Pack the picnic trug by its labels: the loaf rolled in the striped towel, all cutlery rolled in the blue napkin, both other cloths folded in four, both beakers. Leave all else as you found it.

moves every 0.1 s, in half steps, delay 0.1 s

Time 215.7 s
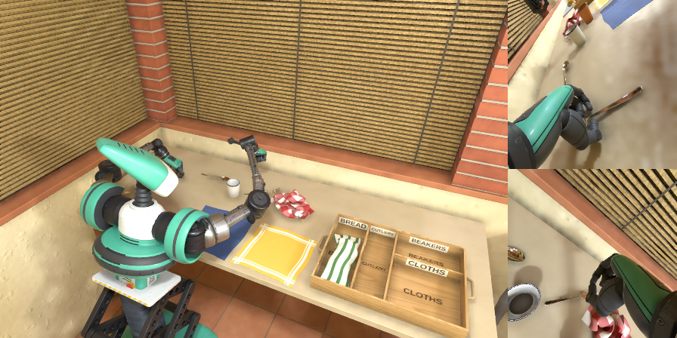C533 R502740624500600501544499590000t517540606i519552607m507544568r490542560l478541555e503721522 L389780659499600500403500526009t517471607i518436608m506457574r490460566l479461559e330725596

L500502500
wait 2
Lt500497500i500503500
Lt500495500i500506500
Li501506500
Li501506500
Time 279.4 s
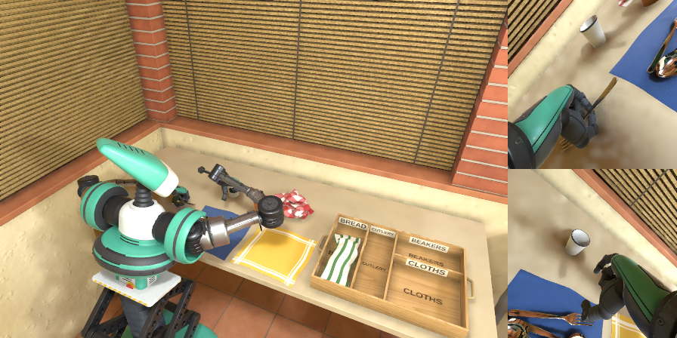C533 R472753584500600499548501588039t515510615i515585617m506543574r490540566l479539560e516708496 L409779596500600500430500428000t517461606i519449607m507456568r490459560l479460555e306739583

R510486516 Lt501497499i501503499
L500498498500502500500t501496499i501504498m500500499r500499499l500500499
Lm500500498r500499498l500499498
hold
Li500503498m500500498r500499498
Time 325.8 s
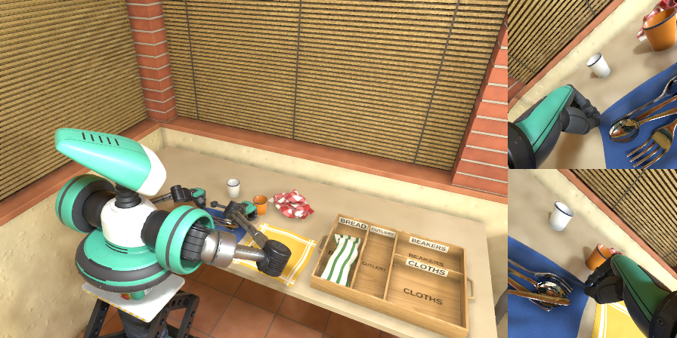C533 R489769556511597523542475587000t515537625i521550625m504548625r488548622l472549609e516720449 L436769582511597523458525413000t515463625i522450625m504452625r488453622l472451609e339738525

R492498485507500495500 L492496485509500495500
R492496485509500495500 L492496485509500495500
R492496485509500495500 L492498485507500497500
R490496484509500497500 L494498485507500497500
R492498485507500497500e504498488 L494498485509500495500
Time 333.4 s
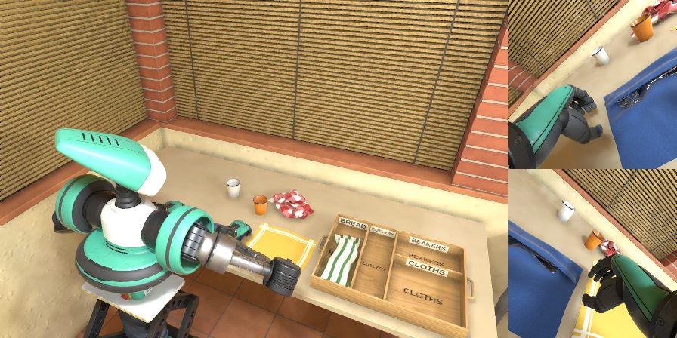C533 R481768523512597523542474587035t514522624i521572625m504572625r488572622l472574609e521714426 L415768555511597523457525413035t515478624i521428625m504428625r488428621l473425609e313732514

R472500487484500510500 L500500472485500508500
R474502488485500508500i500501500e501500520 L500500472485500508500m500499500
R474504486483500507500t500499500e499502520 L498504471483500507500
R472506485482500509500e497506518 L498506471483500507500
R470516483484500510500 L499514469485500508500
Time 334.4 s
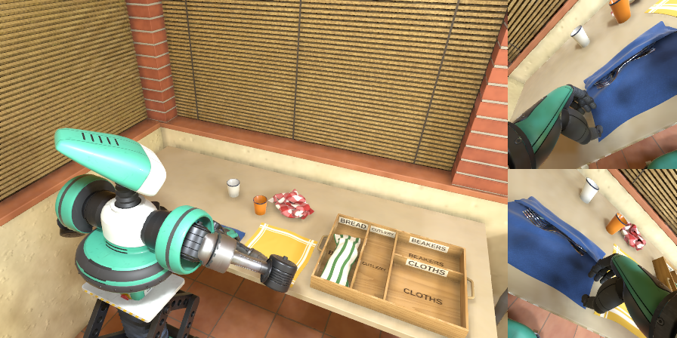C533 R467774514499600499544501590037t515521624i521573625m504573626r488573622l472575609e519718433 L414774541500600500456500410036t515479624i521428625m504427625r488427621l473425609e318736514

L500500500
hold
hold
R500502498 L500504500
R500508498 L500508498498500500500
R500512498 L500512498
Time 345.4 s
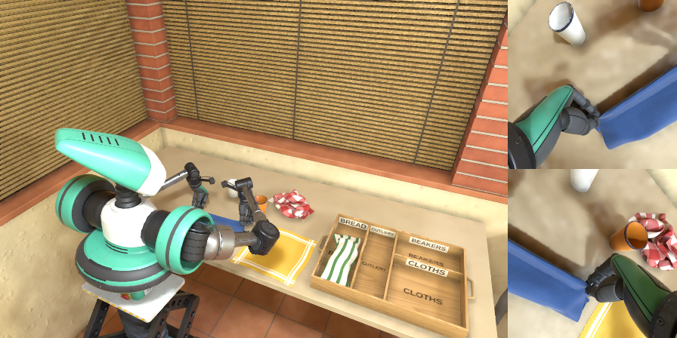C533 R486772553480589458539546580000t514539625i521551626m504550626r488547622l472549609e508716470 L433772578479589458461453420000t515463625i522450625m504451625r488453622l473451610e362730536

R500502498505500497500 L498502498505500497500
R500502500504500499500 L500500498505500497500
R500502500504500499500 L500502500505500497500
R500502500507500497500 L500502500504500499500
L500504500504500499500
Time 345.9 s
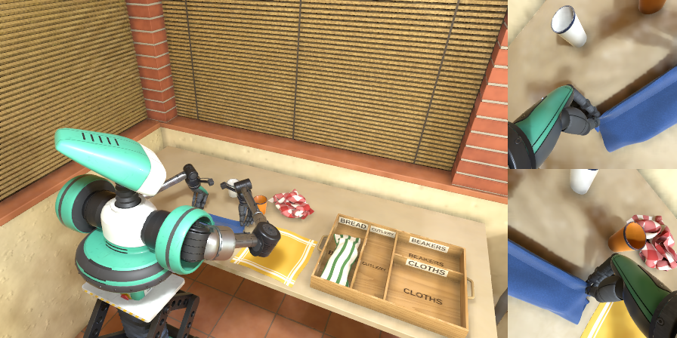C533 R486772553482591462540542581000t514539625i521551626m504550626r488547622l472549609e508717469 L433772578481591462460458419000t515463625i522450625m504451625r488453622l473451610e360731535

R498502500504500499500 L500502500507500497500
R500502500506500499500 L498502500507500497500
R500502500507500497500 L498502500505500497500
R500500500505500497500 L500502498505500497500
R500502500505500497500 L500502500505500497500
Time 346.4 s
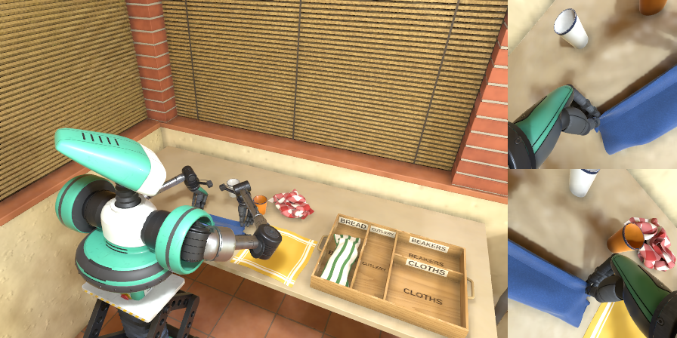C533 R486773553484593467541537584000t514539625i521551626m504550626r488547622l472549609e509718466 L433773578484593467459463417000t515463625i522450625m504451625r488453622l473451610e357733534

R500502500505500497500 L500502500504500499500
R498502500504500499500 L500502500504500499500e489498502
R498502500506500499500 L500502500507500497500
R500504498507500497500 L500502500507498497500
R500502498505500497500 L500502498505498497500
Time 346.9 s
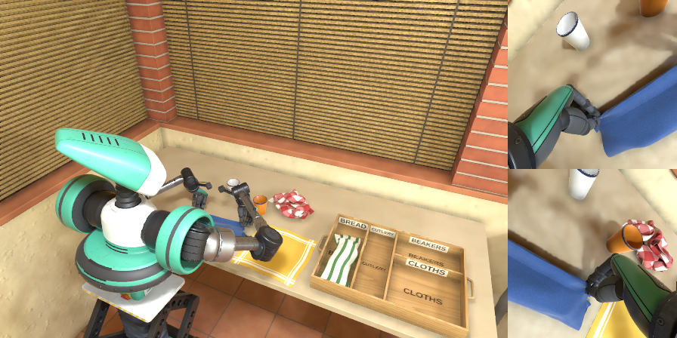C533 R486774553486595471541532585000t514539625i521551626m504550626r488547622l472549609e510718465 L433774579486595471458468415000t515463625i522450625m504451625r488453622l473451610e355733534

R500502498505500497500 L498502498504500499500
R500502500505500497500 L498502500504500499500
R498502498504500499500 L498502498505500497500
R498500498504500499500 L500502498507500497500
R498500498507500497500 L498502498507500497500
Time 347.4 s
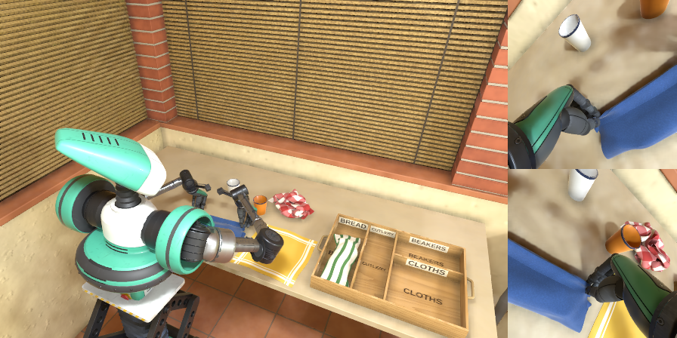C533 R486775553488596475542527586000t514539625i521551626m504550626r488547622l472549609e511719463 L433775578488596476458473413000t515463625i522450625m504451625r488453622l473451610e353734533

R500502498
R500502498504500499500 L498502498505500497500
R500502498505500497500 L500500500507500497500
R498502498505500497500 L500502498
R498502498505500497500 L498502498504500499500
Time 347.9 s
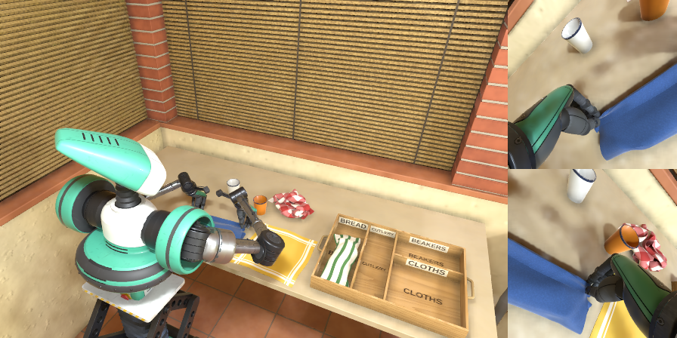C533 R486775553490597479543523588000t514539625i521551626m504550626r488547622l472549609e511719461 L433775578490597480458477412000t515463625i522450625m504451625r488453622l473451610e351735532

R498502500507500497500 L498502498505500497500
Re505496493 L498502500507500497500
R500502498504500499500 L498502500507500497500
R500500498505500497500
R498502498505500497500 L500502498504500499500
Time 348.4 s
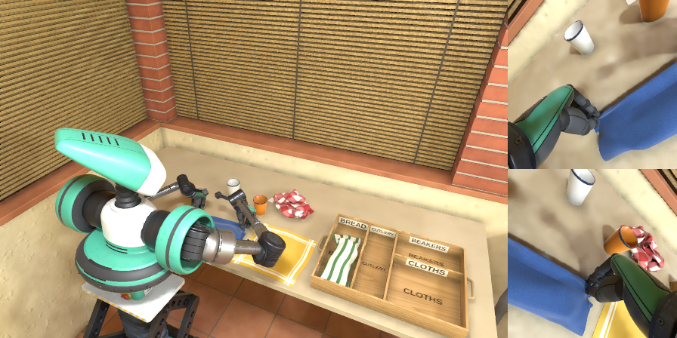C533 R486776552493598484543517589000t514539625i521551626m504550626r488547622l472549609e512719459 L433776578492598485457483411000t515463625i522450625m504451625r488453622l473451610e348736531

R498500498504500499500 L500502498504500499500
R500502498504500499500
L498500498502500498500
hold
hold
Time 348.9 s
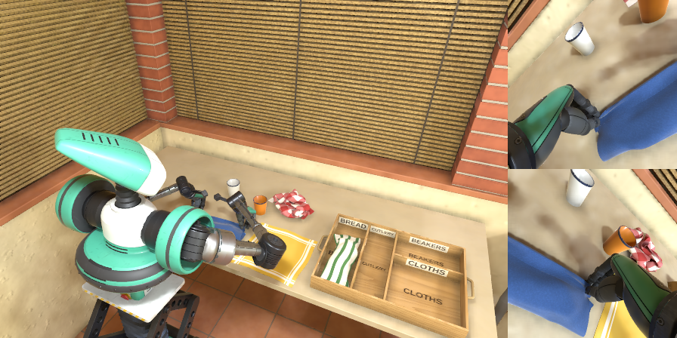C533 R485776552494599487543514589000t514539625i521551626m504550626r488547622l472549609e512720458 L433776578493599487457485411000t515463625i522450625m504451625r488453622l473451610e347736530

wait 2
Rt502510497i500493498m501498499r500501500l500501500 Lt501489497i499505498m500501499r500499500l499499500
Rt502507498i500496499m500500499r500503500l500503500 Lt501492498i499502499m500499499r500497500l499496500
Rt501498499i500505500m500507500r500510500l500509500 Lt501500499i500492501m500492500r500492500l499491500
R500500500502500500500t501502499i500503500m500503499r500506500l500505500 L502500502t501496499i500495501m500496500r500494500l500496499
Rt501496499i500508499m500508500r500509500l500509500 Lt501502499i500493499m500492501r500492500l500492500
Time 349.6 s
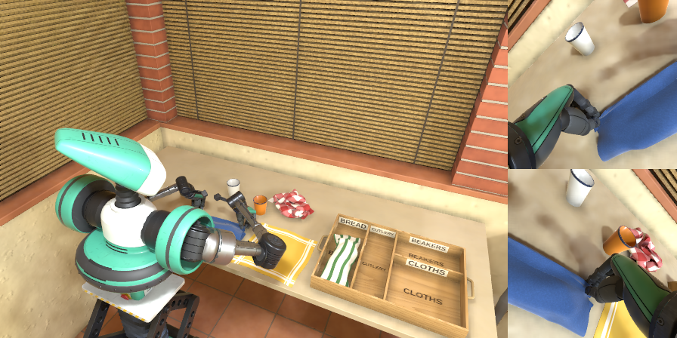C533 R486776552494599487543514589000t514538625i521552626m504553625r488552622l472554609e512720458 L433776578493599487457486411000t515463625i521449626m504447625r488448621l472446609e347736530

Rt501500500i500506499m500501500r500502500l500502500 Lt500500499i500491499m500499500r500497500l501497500
Rt501494499i500512499m500506500r500506500l500506500 L500498500502502498500t500506499i500486499m500494500r500493500l500493500
Rt500491500i500511500m500509500r500509500l500507500 Lt500508500m500492500r500491500l500492500
Ri500507500 L498500500500500500500i500494500l500492500
Rm500505500l501506500 L500500500i500499500l500494500
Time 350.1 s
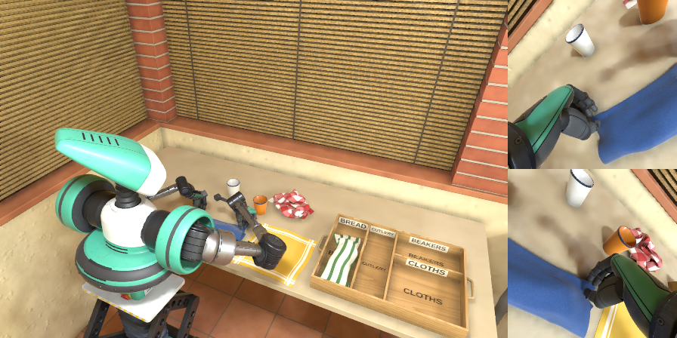C533 R486776552494599488543514589017t515531624i521564625m504562625r488563622l472564609e513720457 L433776578494599488456487411018t515469624i521435625m504438625r488437621l472436609e347736530

hold
hold
R509498495500502498500l500501500 L489498502502500498500t500501500r500499500
R518496489502502498500i500501500m500501500r500501500 L481496507t500501500m500499500
R527496484502500498500 L472496514502500498500
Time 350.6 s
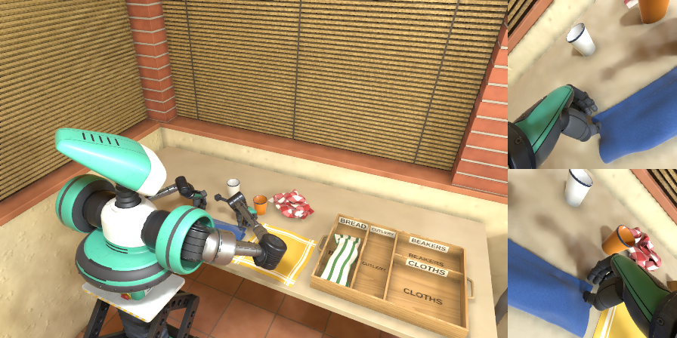C533 R487776551494599488544513589022t515528624i521565625m504565625r488566622l473568609e513720456 L431776579494599489456487411022t515472624i521435625m504435626r488434621l472432609e345736530

R531494483502500498500t500499500l500501500 L467496515502500498500t500502500i500498500m500498500r500498500l500498500
R533492483502500498500 L465492515504500499500
R531490483504500499500t500497500i500503500m500503500r500503500l500503500 L470486511507500497500t500503500i500497500m501497500r500497500l500497500
R521482483507500497500t500496500i500504500m500504500r500504500l500504500 L475478506507500497500t500505500i500496500m501496500r500496500l500496500
R511472481509500495500t500497500i500503500m500503500r500503500l500503500 L477470502507500495500t500503500i500497500m500497500r500498500l501497500
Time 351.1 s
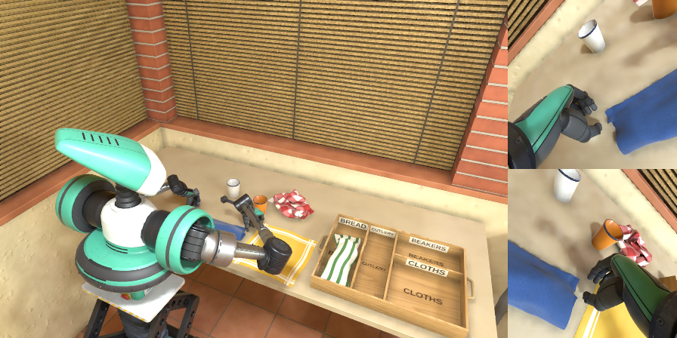C533 R495774547496600492544509589028t515525624i521568625m504568625r488569622l473571609e517717449 L424773582496600493456492411029t515475624i521431625m504431626r488430621l472429609e337735529

R505464483509500493500t500494500i500506500m500506500r500506500l500506500 L482466499509500495500t500506500i500494500m500494500r500494500l501494500
R503464484509500495500t500498500i500502500m500502500r500502500l500503500 L482466499509500495500t500502500i500498500m500497500r500497500l500498500
R502470486509500497500t500494500i500506500m500506500r500506500l500506500 L486472500507500497500t500506500i500494500m500494500r500494500l500494500
R502480490507500497500t500495500 L490480500505500497500i500496500l500496500
R499490494 L494490501
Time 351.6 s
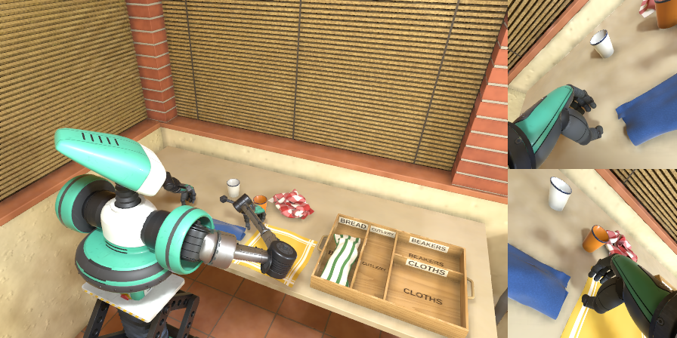C533 R496766544500600500544500590039t515520624i521574625m504574625r487575622l473577610e520715444 L420766583500600499456499410041t515481624i521425625m504425626r487424621l472422609e332733528

R500496498
hold
hold
R489496502t500498500i500502500m500502500r500502500l500503500 L494494501m500501500
R477494506e497498516 L485488504t500499500i500501500r500501500l500501500
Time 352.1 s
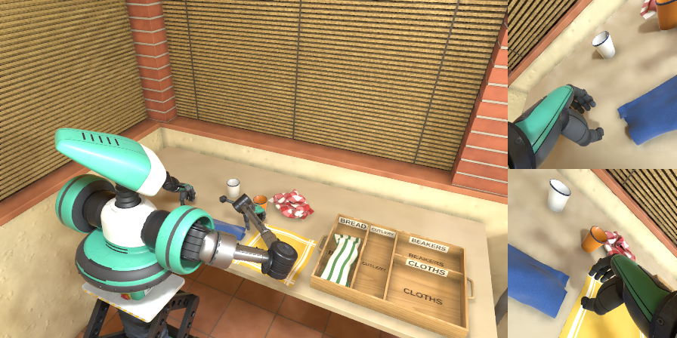C533 R496765544500600500545500590045t515517624i521577625m504577625r487577622l473579610e520714443 L419765583501600500456500410045t515483624i521423625m504423626r487423621l473421609e331733528

R464490509t500495500i500506500m500506500r500506500l500506500 L477484506
R458488510t500498500i500502500m500502500r500502500l500502500 L470480509i500499500
R449486512t500493500i500507500m500507500r500507500l500506500 L466478511i500501500m500501500
R443486513t500498500i500502500m500502500r500502500l500501500 L464476512i500500501r500501500l500501500
R441488513498498502500t500493500i500507500m500507500r500507500l500505499 L464474510t500495500i500503500m500502500
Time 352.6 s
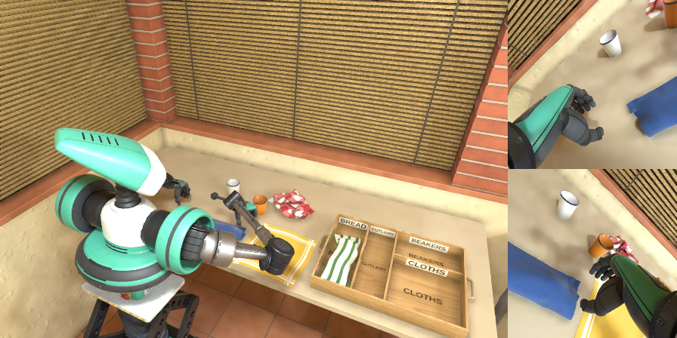C533 R484762547500600500545499590059t514510624i521584625m504584625r487584622l472587610e517717450 L411760585501600500456500410043t515482624i521424625m504424626r488424621l473422609e324729528

R443492515t501498500i500501500m500501500r500501500l500501500 L462472510t500498500i500502500r500501500l500501500
R445498518t501493500i500506500m500506500r500506499l501504499 L462474512500498502500t500497500i500503500m500502500r500501500l500501500
R442504519t500498500i500502500m500502500r500502499l500502500 L462474512t500501500i500501500m500501500r500501500l500501500
R444510520t500493500i500507500m500507500r500507500l500506498 L462474512l500501500e469472501
R446514520t500498500i500502500m500502500r500502500l500503499 L462474512t500501500r500501500l500501500
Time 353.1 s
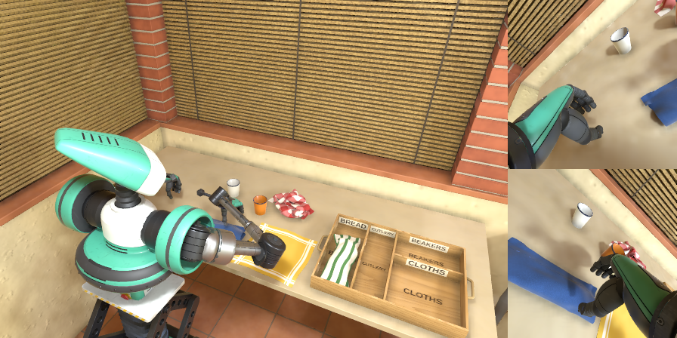C533 R470762550500600499544501590069t515505624i521589625m504589625r487589621l473590609e512720458 L402754588500600500457500410038t515480624i521427626m504426626r488425621l472423609e319725527

R448514520t500493500i500507500m500507500r500507500l500506497e474510538 L464474510l500501500
R453512517t500497500i500502500m500503500r500502500l500502499 L468476509i500501500r500501500l500501500
R459512514t500493500i500507500m500507500r500507500l500506497 L472480508t500499500
R466510513t500497500i500503500m501503500r500503500l499504498 L477484506
R472508510t500495500i500505500m501505500r500505500l499506497 L481488505
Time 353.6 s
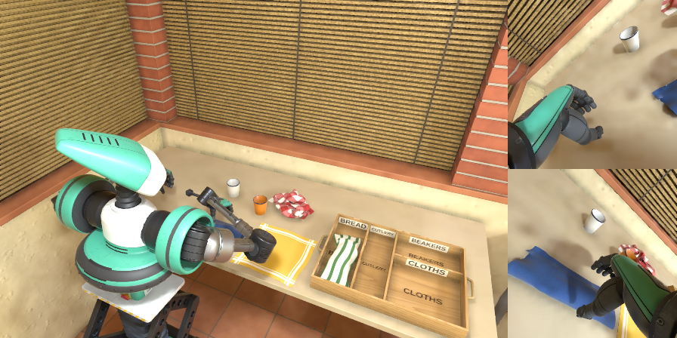C533 R457766555500600499544501590087t515496625i521598625m504598625r487598622l473596607e504724468 L393748590500600500457500410038t515480624i521427625m504426626r488426621l472424609e311718527

R481504507 L487490504
Rm500502500 L493494503
R498500502
R500500500
hold
Rt500502500i500497500m500498500r500498500l500502499
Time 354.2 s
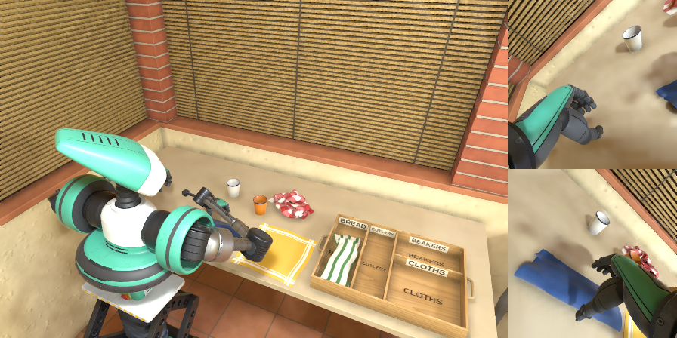C533 R455766556500600500544501590092t515493625i521601625m504600625r487601622l473597606e502724470 L392746591500600500457500410038t515480624i521427625m504426626r488426621l472424609e310717526

R498506498498500500500i500498501m500499500
R499512496t500505501i500497501m500499500r500494500l500499501
R497518491t500503500i500496500m500496500r500496500
R497520491t500503500i500498499m500495500r500495500l499498501
R495524491i500499499
R497524493t500502500i500497500m500496500
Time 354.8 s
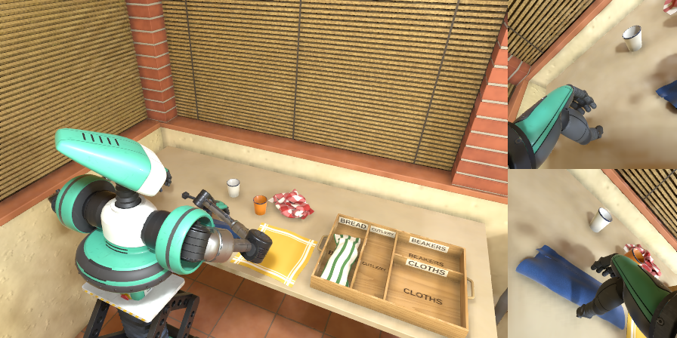C533 R454770555500600499544501590082t515498625i521595626m504595625r487594622l472595607e501726469 L392746591500600500457500410038t515480624i521427625m504426626r488426621l472424609e310717526

R499524496500500502500t500503500
R500522500i500498500m500499500
R500520500t500499500
R500514500t500499500m500499500
Rt500504500i500498500m500498500r500495500l501495502
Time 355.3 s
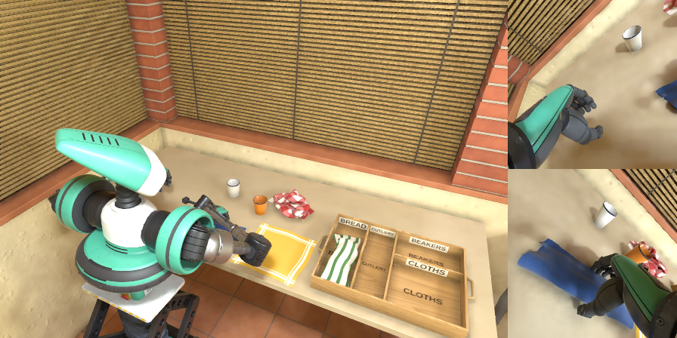C533 R454776554499600498544502590077t515500625i521593626m504593625r487593622l472594607e500728467 L392746591500600500457500410038t515480624i521427625m504426626r488426621l472424609e310717526

R500502500t500498500i500501500m499500500r500499500l500499500
Rt500503500i500498500m500499500r500495500l500496501
Rt500499500i500501500m500501500r500503500l500503499
Rt500502500i500499500m500499500r500498500l500501500
Rt500505500i500497500m500498500r500497500l500501500
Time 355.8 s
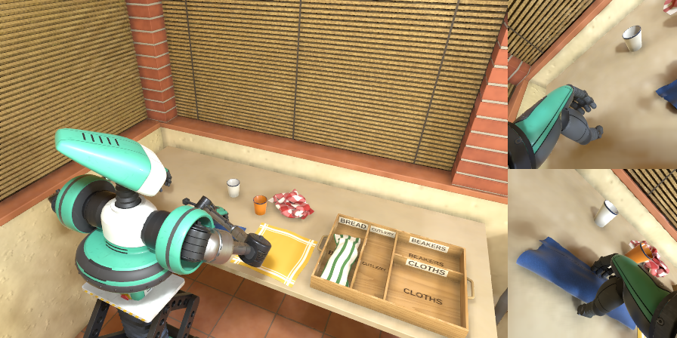C533 R454777554499600498544502590075t515502625i521592626m504592625r487591622l473590609e500728467 L392746591500600500457500410038t515480624i521427625m504426626r488426621l472424609e310717526

hold
R500502500i500497500m500498500r500497500l500497500
R500504500t500496499i500503500m500502500r500506500l499505498
Rl499506498
R500502500l500506498
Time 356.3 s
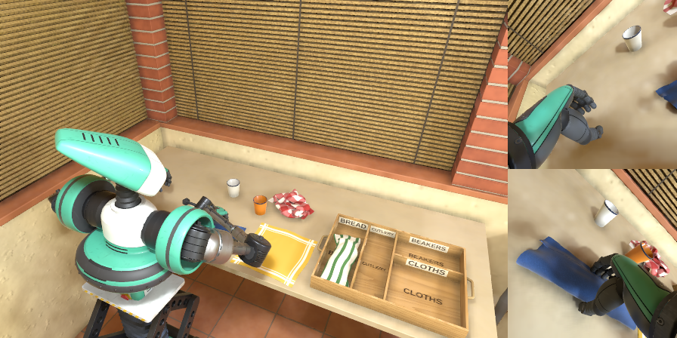C533 R454777554499600498544502590071t515504625i521591626m504591625r487590622l473588609e500728467 L392747591500600500457500410038t515480624i521427625m504426626r488426621l472424609e310717526

R500502498t500498500l500504499
R500502498
Rm500501500
R500502500
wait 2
Rt500503500i500498500m500497500r500498500l500497501
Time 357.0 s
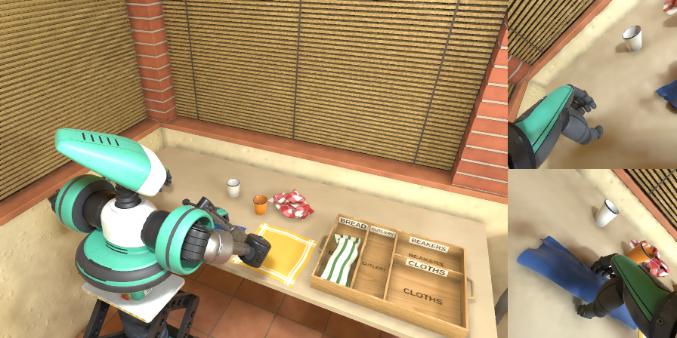C533 R454778554499600499544501590076t515501624i521592626m504592625r487593622l473592608e500728467 L392746591500600500457500410038t515480624i521427625m504426626r488426621l472424609e310717526

Rt500505500i500496500m500495500r500495500l500495501
Rt500505500m500495500l499495501
Rt500505500i500496500m500495500r500495500l499498500
Rt500505500i500496500m500495500r500495500l499501499
Ri500496500m500495500r500495500l499503498
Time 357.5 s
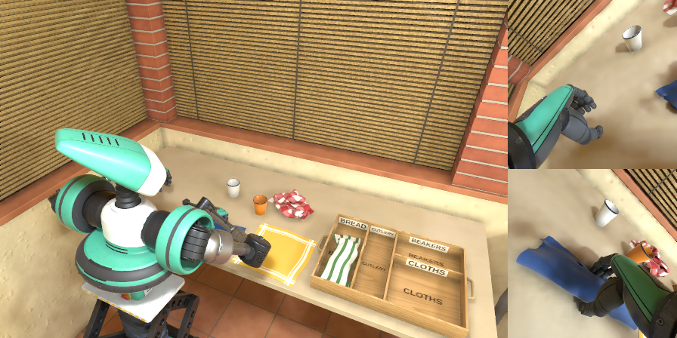C533 R454778554499600499544501590064t515508624i521587626m504586625r487586622l473583611e500728467 L392746591500600500457500410038t515480624i521427625m504426626r488426621l472424609e310717526

Rt500504500i500496500m500495500r500495500l499503498
Rt500504500i500495500m500495501r500495500l499503498
Rt500504500m500495501r500495500l499508498
Rt500504500i500495500m500495500r500495500
Rt500504500i500495500m500495500r500495500
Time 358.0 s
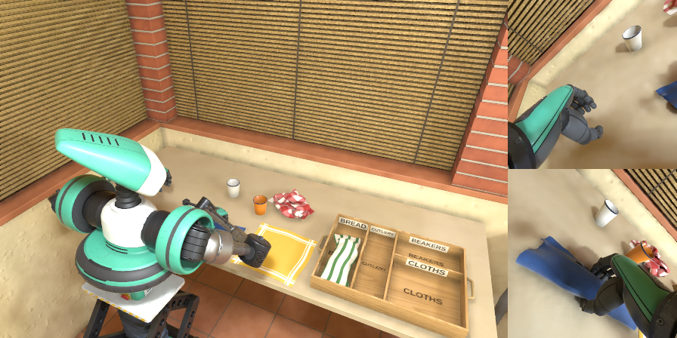C533 R454778554499600499544501590052t515513624i521581626m504580625r487579622l473586610e500728467 L392746591500600500457500410038t515480624i521427625m504426626r488426621l472424609e310717526

Rt500504500i500495500m500495500r500495500
Rt500504500i500495500m500495500r500495500
Rt500504500i500495500m500495500r500495500
Rt500504500i500494500m500495500r500495500
Rt500504500i500494500m500495500r500495500
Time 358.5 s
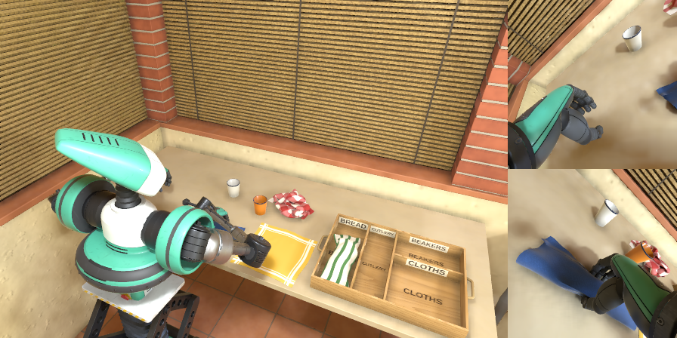C533 R454778554499600499544502590038t515519624i521573626m504572625r487571622l472590609e500728467 L392746591500600500457500410038t515480624i521427625m504426626r488426621l472424609e310717526

Rt500504500i500494500m500495500r500495500
Rt500504500i500494500m500495500r500494500
Rt500504500i500494500m500495500r500494500
Rt500504500i500493500m500495500r500494500
Rt500505500i500493499m500495500r500494500
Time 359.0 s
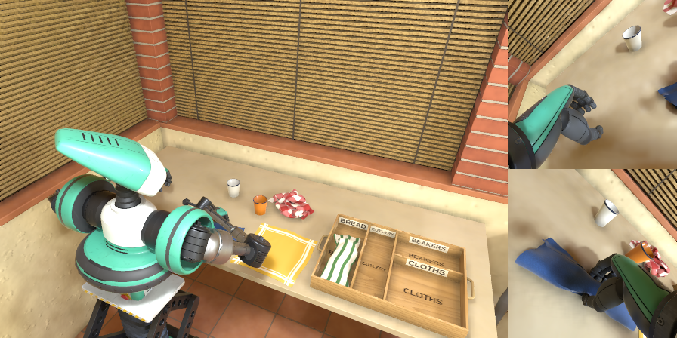C533 R454778554499600499544501590026t515524625i521566626m504564625r487563622l472590609e500728467 L392746591500600500457500410038t515480624i521427625m504426626r488426621l472424609e310717526

Rt500505500i500492499m500495500r500494500
Rt500505500i500493500m500495500r500494499
Rt499506500i500494500m500495500r500493499
Rt499501499i500493499m500495500r500494499
Ri500496499m500495500r500494500
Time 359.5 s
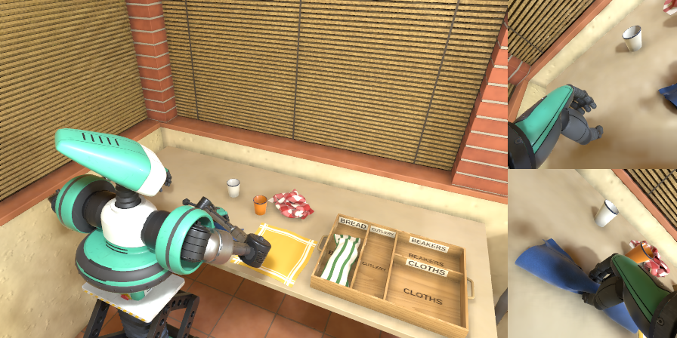C533 R454778554499600499544501590018t515526625i521560627m504558626r487556622l472590609e500728467 L392746591500600500457500410038t515480624i521427625m504426626r488426621l472424609e310717526

Rm500494500r500493499
Rm500494499r500493499
Rt500503499m500494499
R500500500t500505499i500497499m500499499r501497499
Rt500511498i500495498m500498498
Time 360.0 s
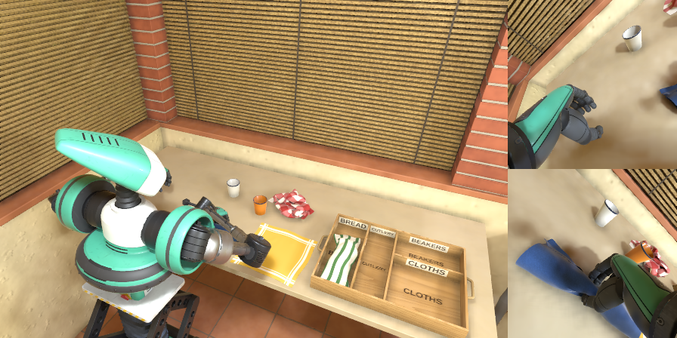C533 R454778554499600499544502590018t516521625i521557626m504552626r487550622l472590609e500728467 L392746591500600500457500410038t515480624i521427625m504426626r488426621l472424609e310717526

Rt500517497i499493498m500497498
R500500500t500514497i499494498
Rt499508499i500496499m500498500
Rt500503500m500498500r500498500
R500500500
